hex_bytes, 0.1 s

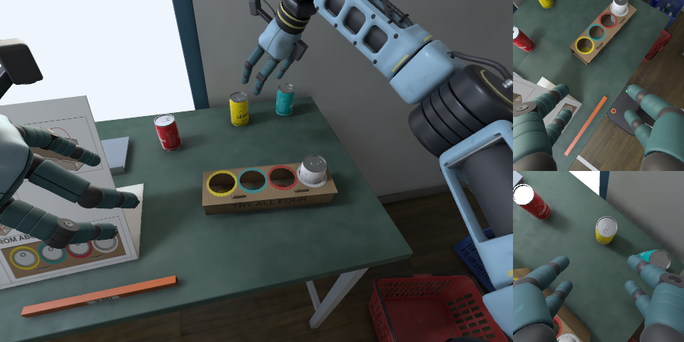R 16 284 553, -33 90 27, 61 -1 79, 70, tips 18 -43 131, 19 43 131, -19 44 131, -19 -43 131. L -173 215 165, 34 87 37, 73 0 -68, 70, tips 19 42 131, 19 -44 131, -19 -44 131, -19 43 131. Base. Head -12 48. Camera 474, 0 74 67, 100 0 0

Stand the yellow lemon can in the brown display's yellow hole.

7F57FD7F48008008005F58008008008008008008008008008008008008048117FC80080080060180080080080080080080080080080080080082B817800800800
